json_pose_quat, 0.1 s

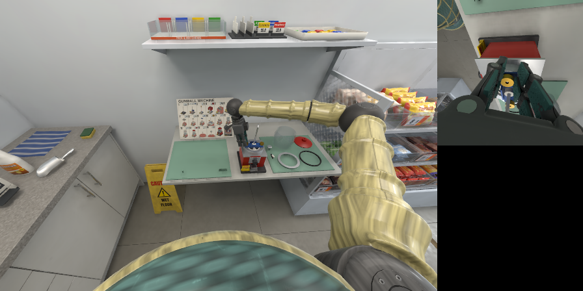R 721 -317 168, -15 -25 -96, 85 -52 0, 23. Base. Head -14 44. Camera 130 -21 763, 70 -17 -69, -24 -97 0
{"arm": {"position": [0.721, -0.317, 0.168], "rotation": [0.071, 0.862, 0.484, -0.129], "gripper": 0.023}, "base": [0.000, 0.000, 0.000], "head": [-0.242, 0.768]}

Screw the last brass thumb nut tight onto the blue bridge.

{"arm": {"position": [0.722, -0.318, 0.168], "rotation": [0.062, 0.890, 0.431, -0.133], "gripper": 0.018}}
